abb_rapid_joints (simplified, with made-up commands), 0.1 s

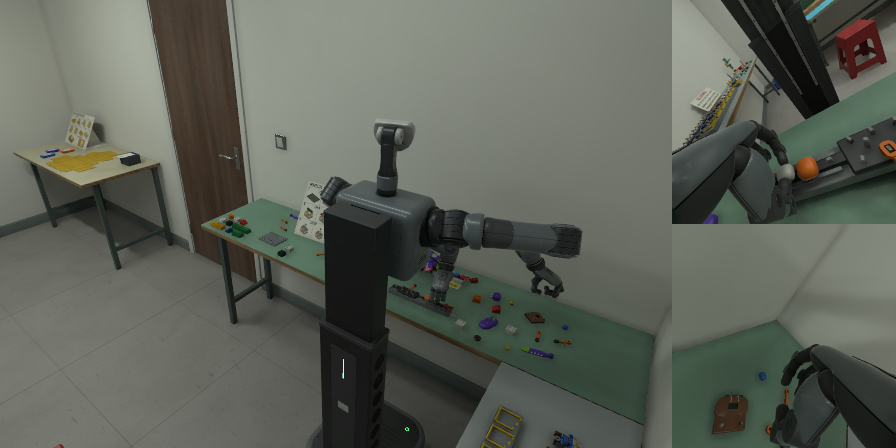R joints 52 85 -76 96 -128 73 -67, 497 -458 923, 0 1 -100, 25 -97 -1, 13, tips 17 26 108, 26 67 109, 6 44 75, -13 40 67. L joints 53 13 -80 82 92 -79 -93, 340 -94 820, 0 1 -100, 97 24 0, 7, tips 17 -28 108, 25 -60 109, 6 -44 64, -13 -42 57. Torso joints 758. Base. Camera -989 -595 1889, 71 54 -46, 61 -80 0
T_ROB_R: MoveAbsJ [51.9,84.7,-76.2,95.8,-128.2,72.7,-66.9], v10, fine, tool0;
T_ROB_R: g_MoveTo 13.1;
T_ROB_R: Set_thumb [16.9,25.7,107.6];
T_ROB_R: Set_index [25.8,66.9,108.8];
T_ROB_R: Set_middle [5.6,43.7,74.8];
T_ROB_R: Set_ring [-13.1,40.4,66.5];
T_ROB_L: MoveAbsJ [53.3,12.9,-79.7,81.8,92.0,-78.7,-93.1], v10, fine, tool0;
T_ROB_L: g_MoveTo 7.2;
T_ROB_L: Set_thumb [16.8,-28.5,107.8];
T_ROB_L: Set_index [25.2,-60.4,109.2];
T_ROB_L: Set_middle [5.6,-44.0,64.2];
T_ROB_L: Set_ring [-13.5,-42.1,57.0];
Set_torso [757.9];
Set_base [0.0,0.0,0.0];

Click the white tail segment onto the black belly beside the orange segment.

T_ROB_R: MoveAbsJ [51.9,84.7,-76.2,95.8,-128.1,72.7,-66.9], v10, fine, tool0;
T_ROB_R: g_MoveTo 13.3;
T_ROB_R: Set_thumb [16.9,25.5,107.6];
T_ROB_R: Set_index [25.7,67.0,108.7];
T_ROB_R: Set_middle [5.6,43.9,74.5];
T_ROB_R: Set_ring [-13.2,40.6,66.8];
T_ROB_L: MoveAbsJ [53.1,12.5,-79.9,81.1,91.9,-78.5,-93.4], v30, fine, tool0;
T_ROB_L: g_MoveTo 0.0;
T_ROB_L: Set_thumb [18.5,-38.0,103.8];
T_ROB_L: Set_index [24.2,-50.6,104.0];
T_ROB_L: Set_middle [5.6,-44.1,64.8];
T_ROB_L: Set_ring [-13.3,-41.7,57.1];
